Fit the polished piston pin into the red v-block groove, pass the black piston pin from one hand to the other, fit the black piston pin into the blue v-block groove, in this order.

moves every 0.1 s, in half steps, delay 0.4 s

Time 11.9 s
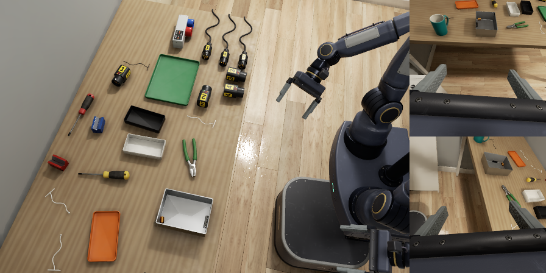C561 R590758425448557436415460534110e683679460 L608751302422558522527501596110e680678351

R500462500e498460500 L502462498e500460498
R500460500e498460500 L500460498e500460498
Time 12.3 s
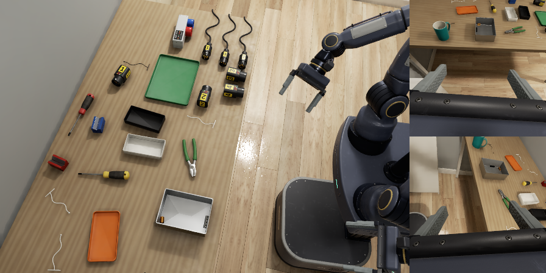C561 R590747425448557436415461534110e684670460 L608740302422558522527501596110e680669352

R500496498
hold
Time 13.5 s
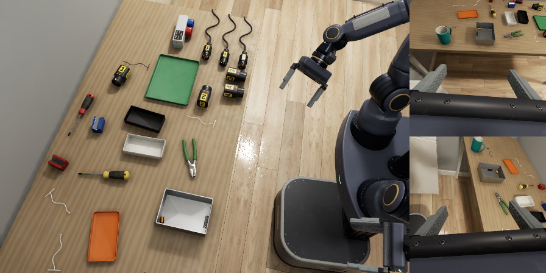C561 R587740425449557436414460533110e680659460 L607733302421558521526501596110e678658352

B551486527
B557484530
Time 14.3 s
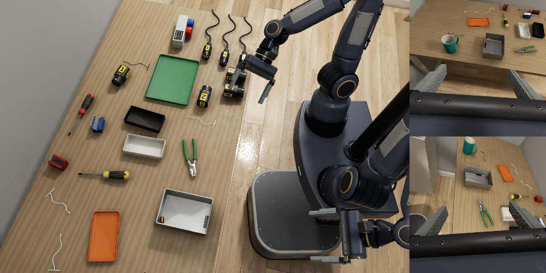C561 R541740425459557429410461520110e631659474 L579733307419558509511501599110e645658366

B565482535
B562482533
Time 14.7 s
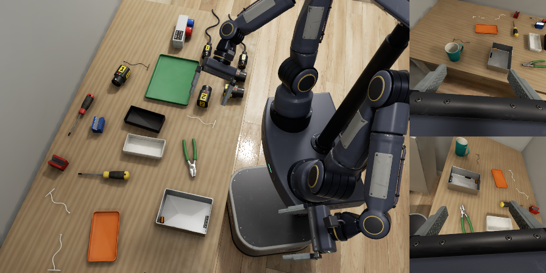C561 R509740421468557424409461510110e593659479 L559733307419558500500501600110e618658373

B550486527
B544488523
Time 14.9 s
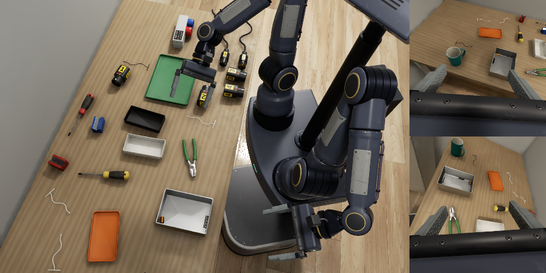C561 R493740417472557423408461505110e575659480 L550733307419558496495501600110e605658375

B536490519
B528491515
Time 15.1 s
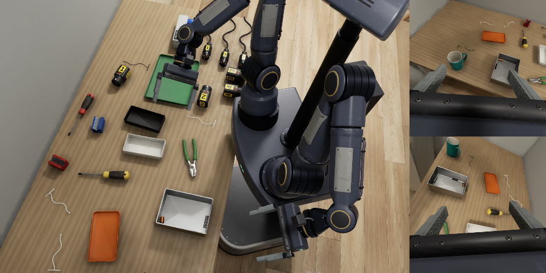C561 R480740414475557422408461500110e557659480 L541733306419558492490501600110e593658377

B521493511
B514496508
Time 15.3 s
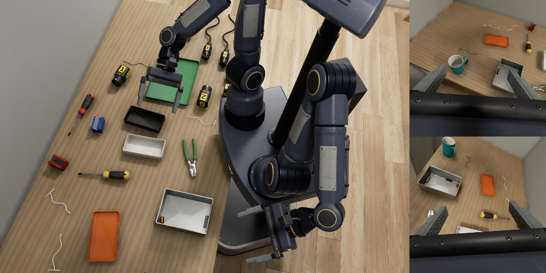C561 R468740410479557421408461497110e543659479 L534733304420559488486501599110e583658378

hold
hold
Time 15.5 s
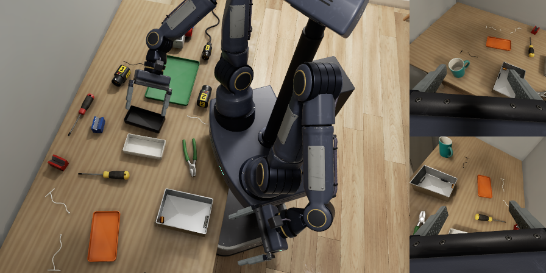C561 R460740407481557420408461494110e532659478 L529733303420559486484501599110e575658378

hold
hold
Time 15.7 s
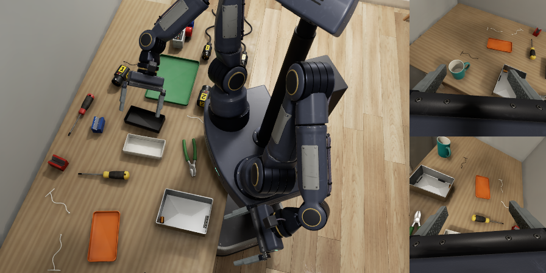C561 R456740406482557420408461493110e526659478 L527733303420558485482501598110e570658378

hold
hold
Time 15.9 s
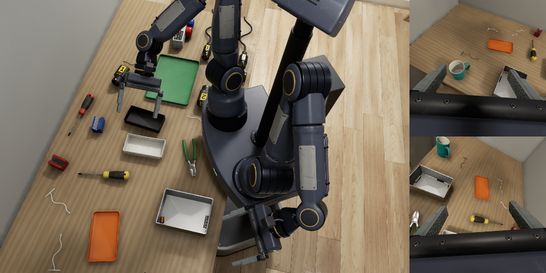C561 R455740405482557420408461492110e523659477 L526733303420559485482501598110e569658378

hold
R508506489
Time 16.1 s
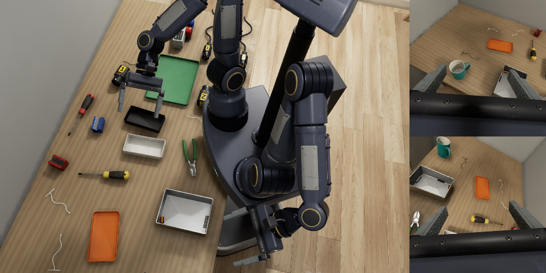C561 R456740405482557420408460492110e524659477 L527733303420558485482501598110e569658378

R516518476
R525532457503496505500
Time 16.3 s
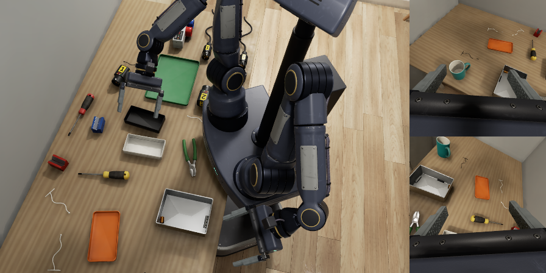C561 R456740405482557420408461492110e523659477 L526733303420558485482501598110e569658378

R536544441505490507497
R542552430509484509500
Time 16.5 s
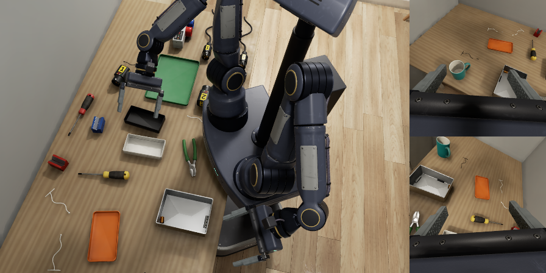C561 R456740405482557420408460493110e523659477 L526733303420558485482501598110e569658378

R542554430514478512490
R541550434516474513500
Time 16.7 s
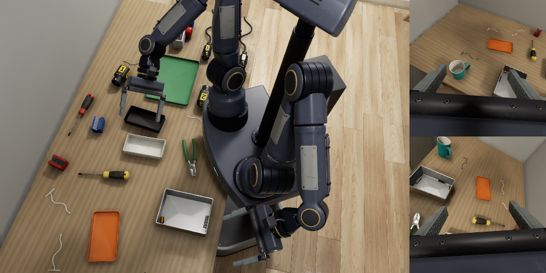C561 R458743401482557420409460492110e522659477 L526733303420558485482501598110e569658378

R538546437518472511483
R536544441519470509500
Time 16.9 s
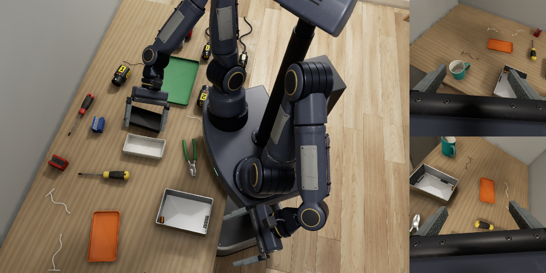C561 R462748394484559420410458487110e518659474 L526733303420558485482501598110e569658378

R533542445519470507493
R533542447520470503500
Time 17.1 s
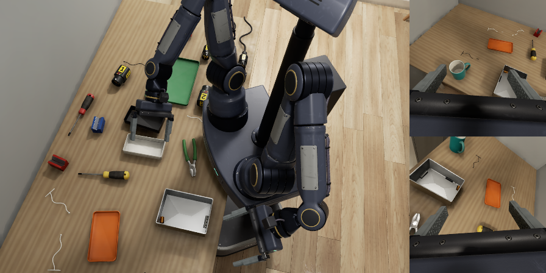C561 R466754386488563423414454476105e512659469 L526733303420558485482501598110e569658378

R533538447520470501493
R530536450518470499500
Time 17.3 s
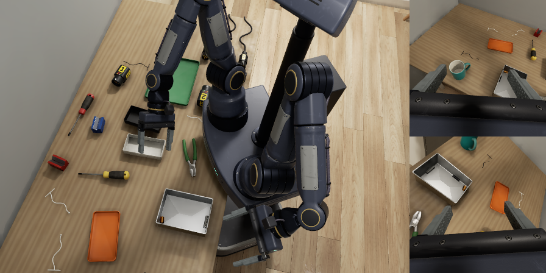C561 R471759379494568427419453463093e506659463 L526733303420558485482501598110e569658378

R530536454519470495494
R530536454519470493500
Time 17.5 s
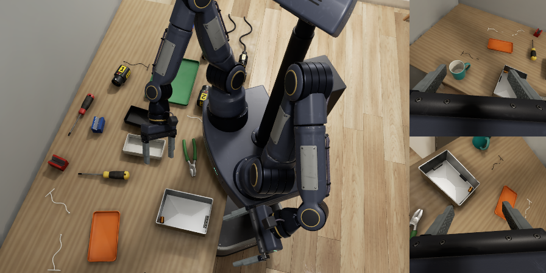C561 R474764373501573432426455451086e501659456 L526733303420558485482501598110e569658378

R527534458517470493493
R526532462518470491500
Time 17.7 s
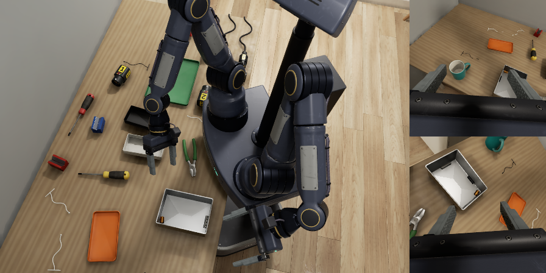C561 R477768367508578438432459440079e498660447 L526733303420558485482501598110e569658378

R526534462518470489500
R526534462516472488500
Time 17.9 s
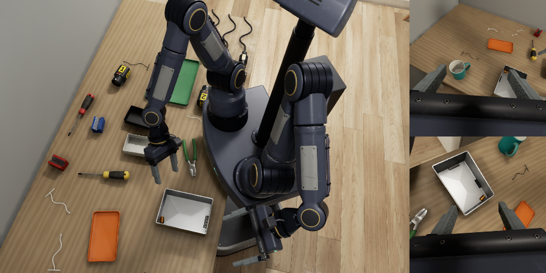C561 R481773362517582445439466429073e496662437 L526733303420558485482501598110e569658378

R526534464514472486500e490546421
R530538462515472482500
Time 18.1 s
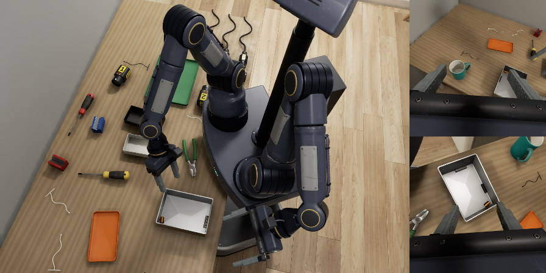C561 R483776358526585454447472420066e495664428 L526733302420558485482501598110e569658378

R533546461513474482500
R538558466511478483500
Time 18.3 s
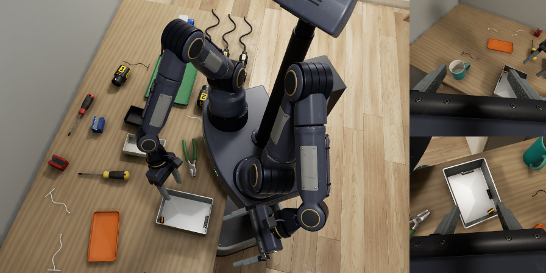C561 R486780353534586463455481413066e494668418 L526733302420558485482501598110e569658378

R539564474508482487500
R531552485505490493500
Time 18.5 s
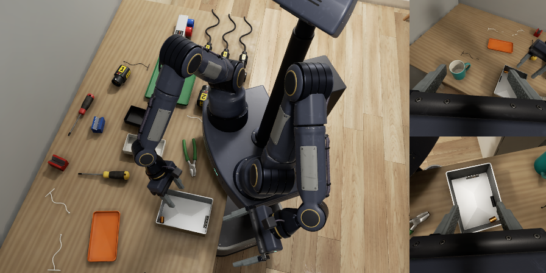C561 R489784349543586472464488408066e493673410 L526733302420558485482501598110e569658378

R521534493
R510516500
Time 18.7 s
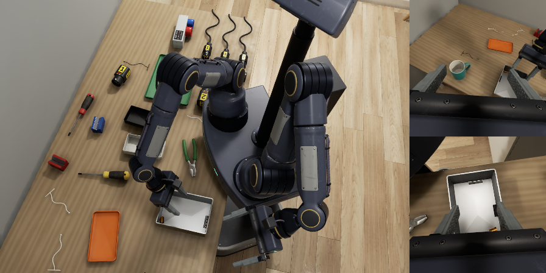C561 R493790344551584481472495404066e491680401 L526733302420558485482501598110e569658378

hold
hold
